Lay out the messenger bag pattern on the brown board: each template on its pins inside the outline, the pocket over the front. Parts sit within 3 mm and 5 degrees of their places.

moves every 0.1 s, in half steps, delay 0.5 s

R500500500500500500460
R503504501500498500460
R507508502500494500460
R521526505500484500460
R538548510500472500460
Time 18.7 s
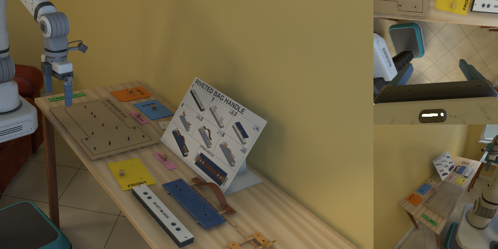C528 R414658575500600500569500428110e350571637

R556574514500458500460
R569592515500448500463
R576602517500442500500
R579604518499440498500
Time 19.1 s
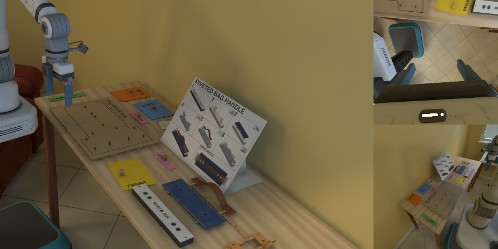C528 R415659576500600500571500430094e350571637

R580602520499440498500
R579602518499440498500
R579604518500440500500
R579604518500440500500
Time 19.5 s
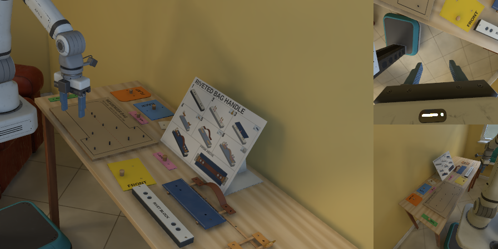C528 R426674578500600500589501454058e359574631

R577604519499442498500
R576602517499442498500
R565594515501450497500
R551582511501462497500
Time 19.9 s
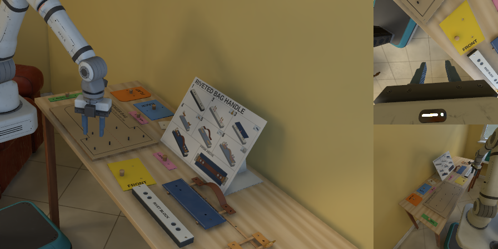C528 R442695582500600500600500494044e375581624

R530560506499478498500
R514534503
R504514501500496500500
hold
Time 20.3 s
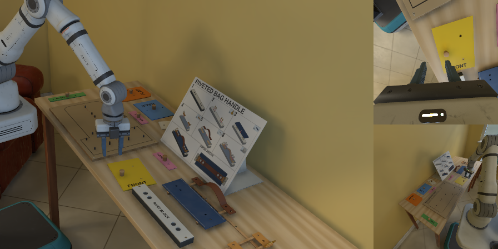C528 R457716586499600500594501534044e393594619

hold
hold
hold
R500506500
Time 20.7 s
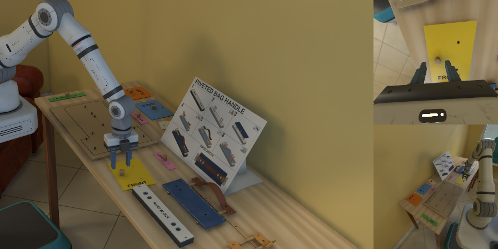C528 R462727587500600500589500547044e402603617

R502514499499502498500
R502530499
R500538500500500500460
R500536500500500500460
R500522500500500500460
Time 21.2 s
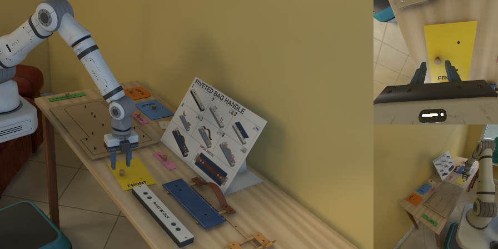C528 R462727587500600500588500547044e402603617

R500510500500500500463
hold
hold
hold
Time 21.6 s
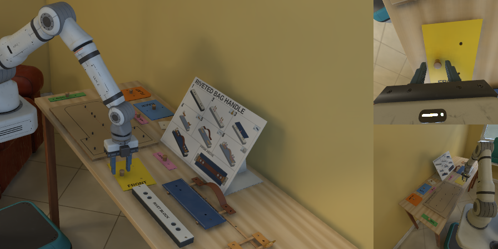C528 R463733587500600500588500547042e404606616

hold
R500494500
R500482500
R500456500
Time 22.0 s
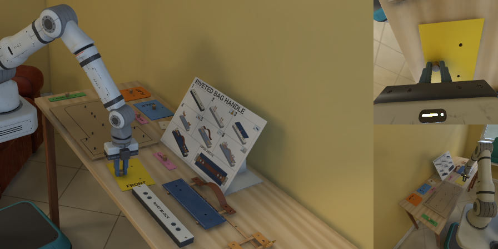C528 R463735587500600500588500547018e405608615

R499432504500502500500
R495424517500510500500
R490432538500522500500
R481456571500544500500
R474478599500562500500
R469494620500574500500
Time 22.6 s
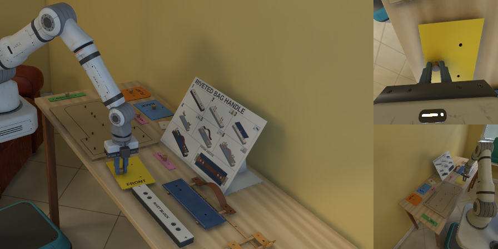C528 R463732587500600500588500547018e404606616

R468498629500580500500
R464500632502584499500
R464500632502584499500
R466500631503584501500
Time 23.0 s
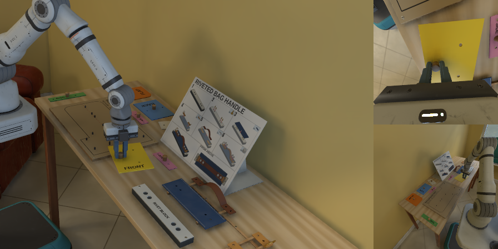C528 R461719594500600500595500532018e398597622

R468502629503582501500
R471512615502574499500
R473524597502562499500
R482526564500540500500
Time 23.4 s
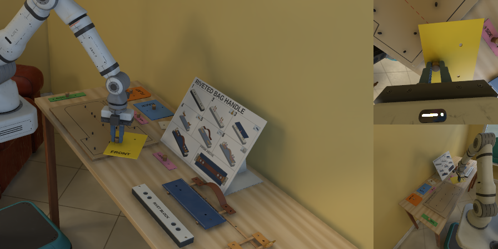C528 R454718619500600499598499479018e394590635

R491522535501522502500
hold
R499504503502504499500
hold
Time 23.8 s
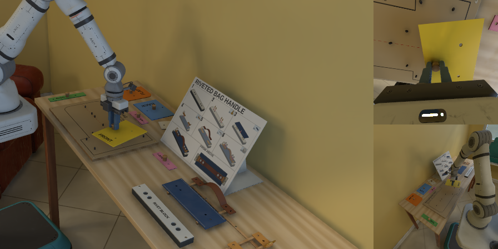C528 R447719644500600499573499431018e391586648

hold
hold
R504504499
R504510499497500499500
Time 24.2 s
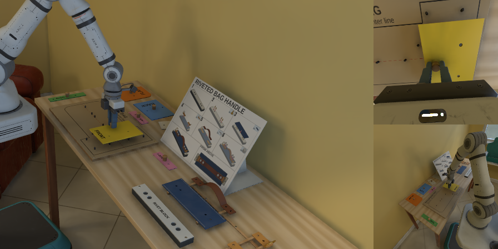C528 R445723653499600500558500418018e393587652

R504518499
R503520501
R502520499
R500520500
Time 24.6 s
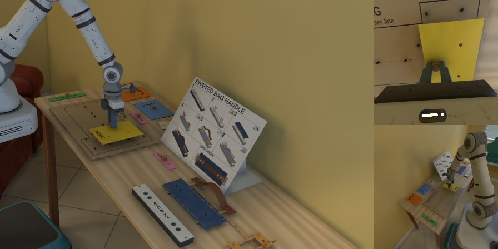C528 R445723653500600500557500418018e393587652

R500518500
R500516500
R500514500
R500510500
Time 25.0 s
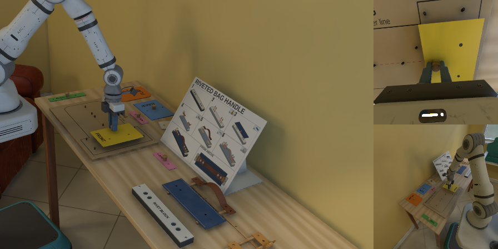C528 R446727653500600499557499418018e395589652

R500506500
hold
hold
hold
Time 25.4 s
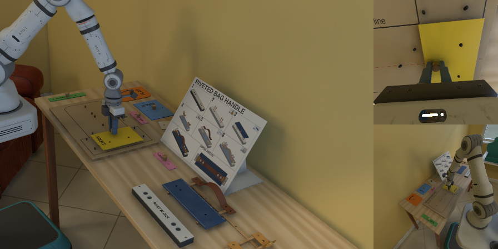C528 R446731653500600499557499418018e398591652

R500500500500500500510
R500500500500500500509
hold
hold
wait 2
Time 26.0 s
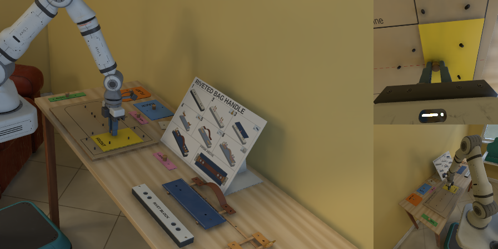C528 R446732653500600499557499418018e399592652

R500494500
R498486501501500502500
R498470501503500501517
R500450500
R505442509500506500500
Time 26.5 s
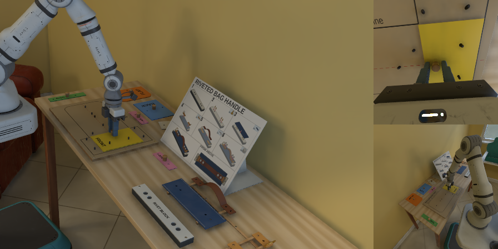C528 R446732653500600499557499418027e399592652

R514450527500518500500
R528472556500534500500
R543488584500552500500
R555498606500566500500
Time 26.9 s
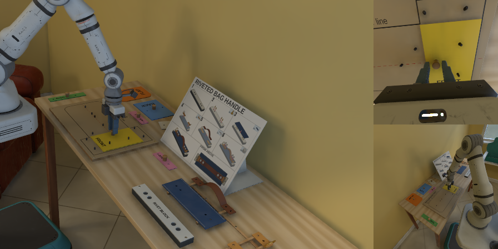C528 R446728653500600500557500418033e397591652

R562500618500574500500
R563500622500578500500
R564500624502578499500
R564500624502578499500
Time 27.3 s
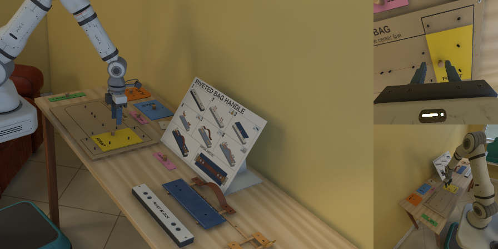C528 R449720660500600500543500410044e392587655

R565500621502578499500
R565502621502578499500
R562506620502576499500
R556518608502568499500
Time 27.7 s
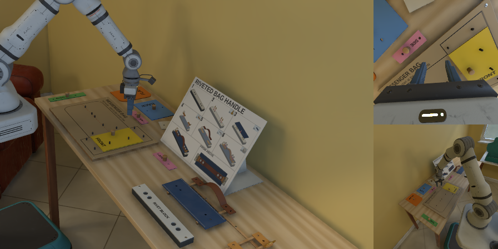C528 R461719684499600499494499400044e398593666

R546534587501556497500
R531540557499540498500
R517532530500522500500
R506516511502508499500
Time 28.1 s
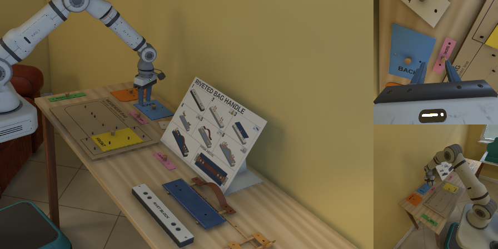C528 R474720708499600500444500417044e405603678

hold
R499500498
hold
hold
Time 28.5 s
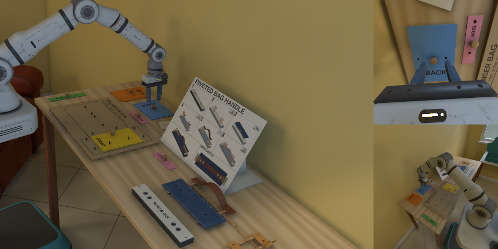C528 R482726724500600499419499442044e411616688

R501506497
R501514497
R501528497
R500536500500500500460
R500534500498500501460
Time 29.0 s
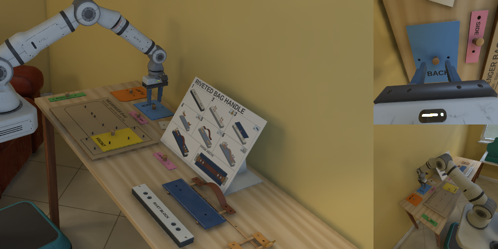C528 R482728725500600500418500443044e412618689

R500522500500500500460
R500510500
R499502498500500500466
R500500500
